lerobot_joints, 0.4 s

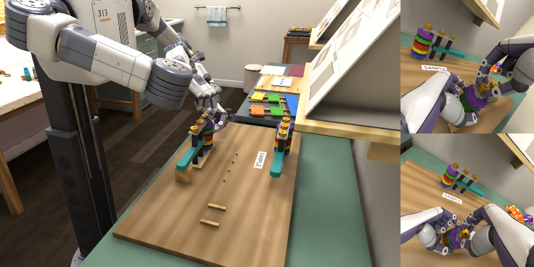R joints 69 -7 -98 106 39 -115 125, 370 117 160, 0 0 -100, 95 -31 0, 15, tips 14 31 124, 24 59 125, 6 62 125, -10 41 57, -22 42 51. L joints 3 60 -46 108 148 -23 -34, 374 122 103, -23 -91 -34, -97 24 0, 32, tips 15 -14 125, 15 -77 125, 6 -45 63, -10 -43 56, -22 -42 51. Torso joints 799. Base. Camera 687 -747 567, -32 83 -46, 93 36 -1
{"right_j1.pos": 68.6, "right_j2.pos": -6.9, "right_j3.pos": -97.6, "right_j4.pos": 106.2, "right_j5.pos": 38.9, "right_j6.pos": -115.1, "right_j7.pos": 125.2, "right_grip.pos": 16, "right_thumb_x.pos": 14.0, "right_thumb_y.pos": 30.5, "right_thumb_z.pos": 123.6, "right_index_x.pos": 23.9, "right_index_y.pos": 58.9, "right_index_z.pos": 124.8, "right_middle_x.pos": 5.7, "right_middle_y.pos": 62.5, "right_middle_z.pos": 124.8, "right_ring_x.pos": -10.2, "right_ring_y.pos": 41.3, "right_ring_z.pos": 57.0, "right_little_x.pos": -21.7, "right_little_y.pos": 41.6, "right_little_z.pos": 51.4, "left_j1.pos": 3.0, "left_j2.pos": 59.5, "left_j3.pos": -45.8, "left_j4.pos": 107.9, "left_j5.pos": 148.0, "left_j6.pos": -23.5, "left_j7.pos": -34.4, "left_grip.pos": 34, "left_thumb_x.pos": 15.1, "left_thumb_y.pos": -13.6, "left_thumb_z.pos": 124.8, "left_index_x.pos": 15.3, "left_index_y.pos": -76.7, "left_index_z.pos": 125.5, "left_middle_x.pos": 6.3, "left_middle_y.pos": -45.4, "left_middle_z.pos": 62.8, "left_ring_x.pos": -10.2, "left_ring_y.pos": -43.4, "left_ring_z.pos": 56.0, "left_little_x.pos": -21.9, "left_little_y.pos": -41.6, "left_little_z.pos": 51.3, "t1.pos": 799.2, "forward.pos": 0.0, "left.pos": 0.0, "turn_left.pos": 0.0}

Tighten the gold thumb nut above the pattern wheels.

{"right_j1.pos": 68.6, "right_j2.pos": -6.8, "right_j3.pos": -97.6, "right_j4.pos": 106.3, "right_j5.pos": 38.9, "right_j6.pos": -115.1, "right_j7.pos": 125.1, "right_grip.pos": 0, "right_thumb_x.pos": 27.7, "right_thumb_y.pos": 53.9, "right_thumb_z.pos": 114.5, "right_index_x.pos": 21.6, "right_index_y.pos": 47.0, "right_index_z.pos": 120.0, "right_middle_x.pos": 5.4, "right_middle_y.pos": 48.4, "right_middle_z.pos": 118.8, "right_ring_x.pos": -10.1, "right_ring_y.pos": 42.2, "right_ring_z.pos": 56.3, "right_little_x.pos": -21.3, "right_little_y.pos": 41.6, "right_little_z.pos": 51.2, "left_j1.pos": 2.9, "left_j2.pos": 59.5, "left_j3.pos": -45.6, "left_j4.pos": 107.8, "left_j5.pos": 148.1, "left_j6.pos": -23.6, "left_j7.pos": -34.6, "left_grip.pos": 18, "left_thumb_x.pos": 14.7, "left_thumb_y.pos": -27.7, "left_thumb_z.pos": 123.3, "left_index_x.pos": 16.4, "left_index_y.pos": -63.2, "left_index_z.pos": 123.4, "left_middle_x.pos": 6.3, "left_middle_y.pos": -45.4, "left_middle_z.pos": 62.7, "left_ring_x.pos": -10.3, "left_ring_y.pos": -43.4, "left_ring_z.pos": 55.9, "left_little_x.pos": -21.4, "left_little_y.pos": -41.8, "left_little_z.pos": 52.0, "t1.pos": 799.2, "forward.pos": 0.0, "left.pos": 0.1, "turn_left.pos": 0.0}
